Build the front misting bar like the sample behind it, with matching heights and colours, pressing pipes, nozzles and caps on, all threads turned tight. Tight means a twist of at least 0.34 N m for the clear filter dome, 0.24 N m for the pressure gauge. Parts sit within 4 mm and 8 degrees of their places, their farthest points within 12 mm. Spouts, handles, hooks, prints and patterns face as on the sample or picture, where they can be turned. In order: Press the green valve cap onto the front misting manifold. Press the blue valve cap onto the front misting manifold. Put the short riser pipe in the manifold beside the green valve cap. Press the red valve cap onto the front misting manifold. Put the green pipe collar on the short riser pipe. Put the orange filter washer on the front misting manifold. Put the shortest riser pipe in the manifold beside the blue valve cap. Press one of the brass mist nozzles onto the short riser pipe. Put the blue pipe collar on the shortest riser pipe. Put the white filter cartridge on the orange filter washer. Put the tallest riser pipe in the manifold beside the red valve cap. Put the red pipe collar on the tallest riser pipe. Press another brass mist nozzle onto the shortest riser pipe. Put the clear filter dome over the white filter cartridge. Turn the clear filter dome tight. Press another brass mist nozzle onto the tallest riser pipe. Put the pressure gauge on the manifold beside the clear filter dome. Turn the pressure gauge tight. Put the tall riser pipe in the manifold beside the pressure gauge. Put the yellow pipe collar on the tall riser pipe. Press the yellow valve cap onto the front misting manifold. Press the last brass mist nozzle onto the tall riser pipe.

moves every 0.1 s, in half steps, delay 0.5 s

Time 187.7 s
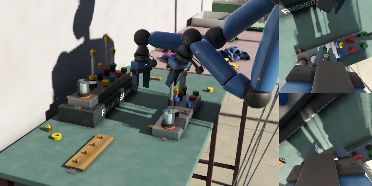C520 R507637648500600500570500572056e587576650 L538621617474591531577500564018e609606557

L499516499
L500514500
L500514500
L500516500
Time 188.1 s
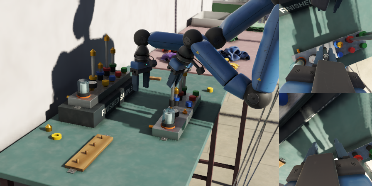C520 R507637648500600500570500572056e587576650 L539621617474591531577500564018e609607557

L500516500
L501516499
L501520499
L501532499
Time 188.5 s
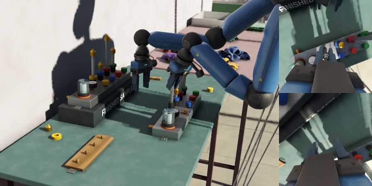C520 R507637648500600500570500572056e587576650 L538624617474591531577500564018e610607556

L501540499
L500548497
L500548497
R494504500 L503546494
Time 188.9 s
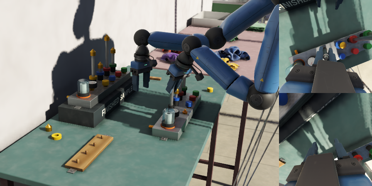C520 R507637648500600500570500572056e587576650 L538627617474591531577500564018e612607555

L501532496
L501516496
L501506496
L501496496
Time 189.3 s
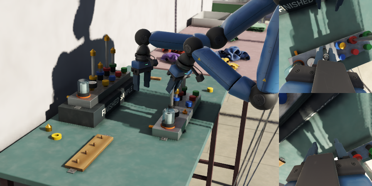C520 R508636648500600500570500572056e587576650 L538627618471590533577501564019e612607554

L500494497
L500494497
hold
hold
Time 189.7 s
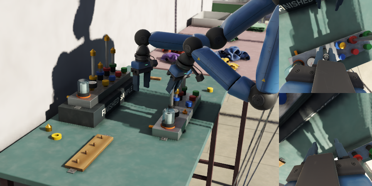C520 R508637648500600500570500572056e587577650 L538627618472591532577501564018e612607554

L500498497
L500500497500500500510
L500500497500500500507
hold
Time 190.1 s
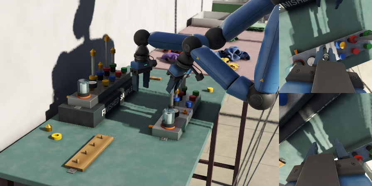C520 R507637648500600500570500572056e587577650 L538627618474591531577500564018e612607555

hold
R501500501
R508500515 L500492500
R519498533 L499484504
R534498558500504500500 L489480515500496500500
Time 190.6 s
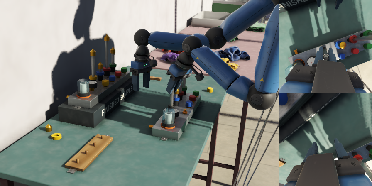C520 R507637648500600500570500572056e587576650 L538627617474591531577500564022e612607555

R547500580500508500500 L479482527500492500500
R556502588501512501500 L464484534500488500500
R560504586501514501500 L449486532500486500527
R565506580500516500500 L435498512500482500500
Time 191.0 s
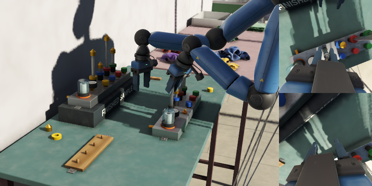C520 R508637650500600500569500572056e588577650 L538626617474591531577500564025e611607555

R569506576501516499490 L424512488500480500500
R576508571503516500500 L422524467501480501500
R581510565504516501500 L427536453501480501500
R584510559504514501500 L435546450501482501500
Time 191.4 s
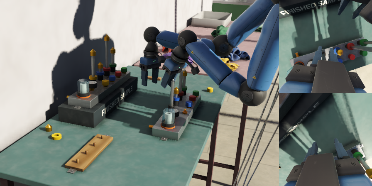C520 R519637667499600500574500567056e597586657 L532623623472591529572500569025e605606560

R585510558503512500500 L445548453500486503500
R587512556504510501500 L460538464500492503500
R588512555504510501500 L473526476
R589510553504510501500 L488512489
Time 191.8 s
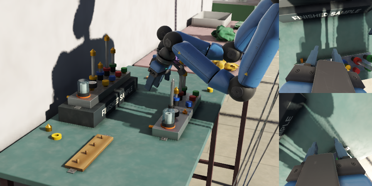C520 R535638683499600501582500557051e610594662 L515626620468591525561500579052e597603565

R591510552504510501500
R592510550504510501500
R592508550503510500500
R592508548503510500500
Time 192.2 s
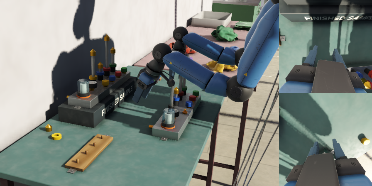C520 R554641696497600504587500550046e625601663 L504635611465591522554500584052e594603563

R593508546504508501500
R593506546504508501500
R594506545504508501500
R594506542504508501500 L500500500500498500500
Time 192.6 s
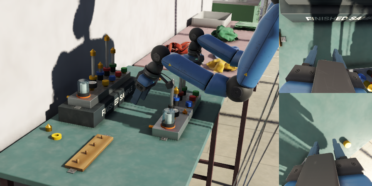C520 R575643707496600507590500543046e640605661 L504636610465591522554500584052e593603562

R594504542504508498500
R596504543504508498500
R596506543503508500500
R593506540503508500500
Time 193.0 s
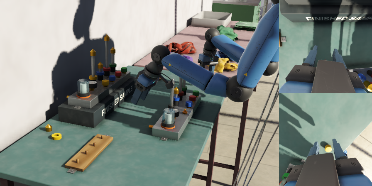C520 R596644717496599509593501537046e650607656 L504636610465591522554500584052e594603562

R588504539
R568504532501504499500
R545504522
R522502512
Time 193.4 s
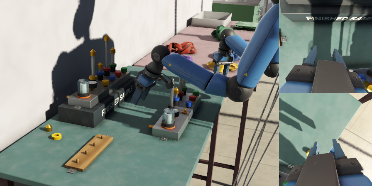C520 R617646726495599512595501531046e655607651 L504637610465591522553500585052e594603562

hold
hold
hold
hold
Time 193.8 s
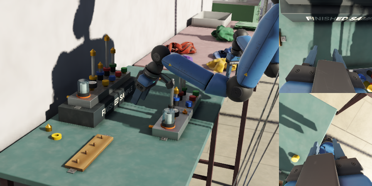C520 R634647734496599513596501527046e655607650 L504636610465591522553500585052e593603562

B504507500
B511518500
B519530500
B525540500
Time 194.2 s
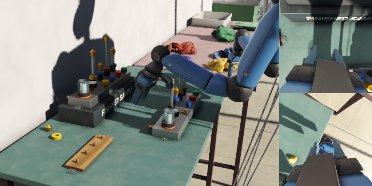C520 R636647734496599513596500527046e655607651 L503637610465591522553500585052e594603562

L490506491 B529547501
B530550501
B530548500
B527544500
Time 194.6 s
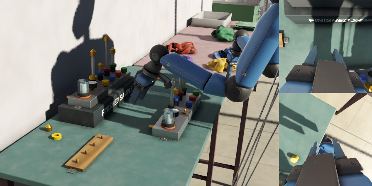C520 R632647732496599513596501527046e652607648 L500636608464591522553501585052e590603560

B522536500
B516526500
B509514500
hold
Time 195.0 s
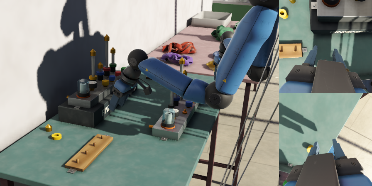C520 R611647715497599513596500527046e634607634 L479637591465591522553500585052e572603545

hold
hold
hold
L497502497
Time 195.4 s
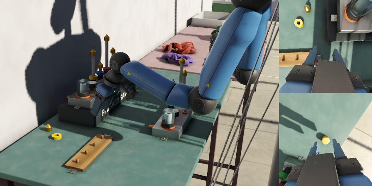C520 R597647704497599514596499527046e618607622 L465637580465591522553500585052e557603533

hold
hold
hold
hold
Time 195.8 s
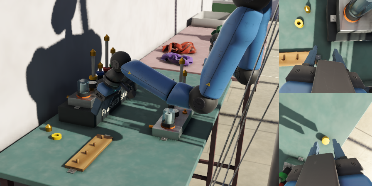C520 R599647706496599513596500527046e618607621 L467636581464591522553500585052e556603533

hold
L485500489501498501500
L463502475502494504500
L437506462505488510500
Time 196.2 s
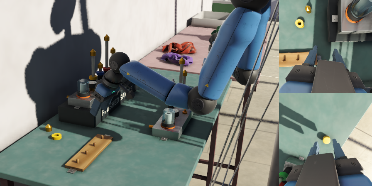C520 R597647705496599513596500527046e618607621 L466637580465591522553500585052e556603533

L417512455508480515500
L406522458508474518500
L402532466508472518500
L404540470507474519500
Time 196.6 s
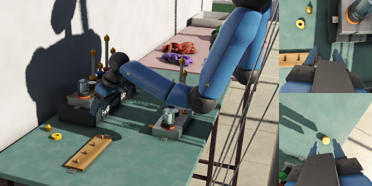C520 R598647705496599513596500527046e618607621 L464636579463590522552500585052e556603533

L409540472505478521500
L430532480505486515500
L454522488503494508500
L478510494
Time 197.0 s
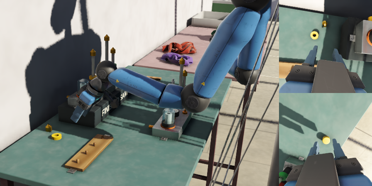C520 R598647705496599513596500527046e618607621 L445640570451585520538500593052e550601532

L496502499
hold
hold
L500514500
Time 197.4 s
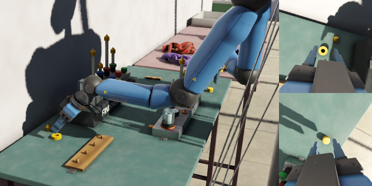C520 R598647705496599513596500527046e618607621 L427648566439577516525500597052e541597533

L499526499500498500500
L499528499
L500524500
L503514500
